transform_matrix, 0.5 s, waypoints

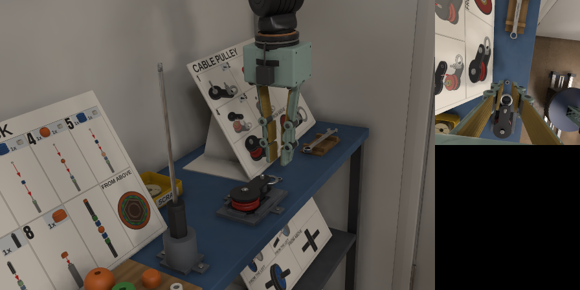R 721 -356 73, 0 0 -100, -100 3 0, 24. Camera 272 506 495, 54 -75 -38, -83 -56 -7
matrix: -0.028 -1.000 0.001 0.721 -1.000 0.028 0.000 -0.356 0.000 -0.001 -1.000 0.073; gripper: 0.024

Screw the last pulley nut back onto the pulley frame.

matrix: -0.038 -0.999 0.003 0.721 -0.999 0.038 -0.001 -0.356 0.001 -0.003 -1.000 0.023
